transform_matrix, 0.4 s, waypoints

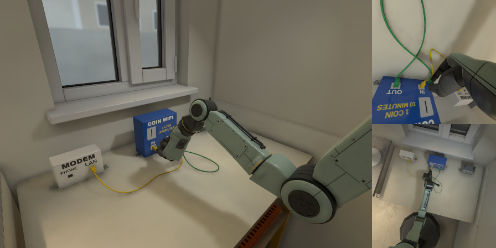R 707 154 77, 91 18 -37, -41 39 -83, 0, tips 19 43 148, 21 70 150, 9 54 76, -13 52 68. Base. Camera 102 434 472, 77 -49 -40, -53 -85 3
matrix: 0.004 -0.406 0.914 0.707 -0.906 0.386 0.175 0.154 -0.424 -0.828 -0.367 0.077; gripper: 0.000; thumb: 0.019 0.043 0.148; index: 0.021 0.070 0.150; middle: 0.009 0.054 0.076; ring: -0.013 0.052 0.068
base: 0.000 0.000 0.000

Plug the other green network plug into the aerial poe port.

matrix: -0.209 -0.226 0.951 0.722 -0.973 0.147 -0.179 0.001 -0.100 -0.963 -0.251 0.080; thumb: 0.022 0.059 0.143; index: 0.025 0.053 0.144; middle: 0.008 0.054 0.076
